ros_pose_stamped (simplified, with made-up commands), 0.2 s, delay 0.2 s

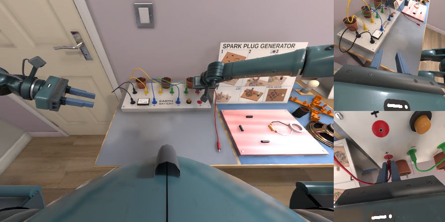R 605 -176 63, 61 0 -79, -1 100 0, 10. L 405 278 162, 24 -80 -55, -96 -28 -1, 36. Base. Head 0 49. Camera 108 0 440, 66 0 -75, 0 -100 0
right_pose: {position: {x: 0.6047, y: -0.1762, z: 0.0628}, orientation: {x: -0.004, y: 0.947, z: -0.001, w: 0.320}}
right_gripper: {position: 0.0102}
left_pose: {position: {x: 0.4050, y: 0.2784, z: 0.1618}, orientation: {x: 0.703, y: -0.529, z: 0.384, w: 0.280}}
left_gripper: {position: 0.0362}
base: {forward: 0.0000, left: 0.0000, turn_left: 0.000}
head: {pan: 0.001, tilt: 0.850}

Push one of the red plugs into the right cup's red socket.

right_pose: {position: {x: 0.6048, y: -0.1767, z: 0.0525}, orientation: {x: -0.005, y: 0.948, z: -0.001, w: 0.317}}
right_gripper: {position: 0.0002}
